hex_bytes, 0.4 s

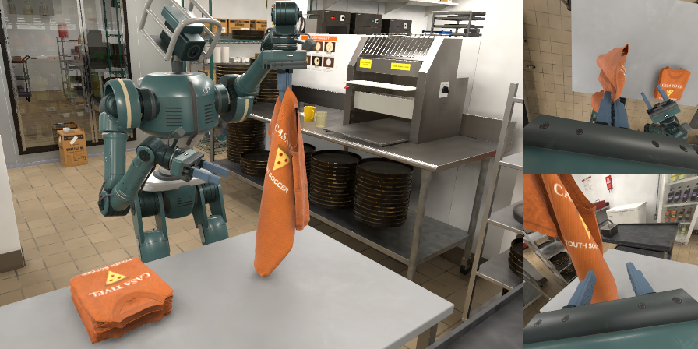R -104 366 1066, 94 26 -23, -24 0 -97, 55. L 65 161 1130, 3 100 -4, -86 0 -51, 3. Base. Camera 675, 1 32 95, 100 -2 0

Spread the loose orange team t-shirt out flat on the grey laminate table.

8008008008008008007EF800800800800800800FFF800800800
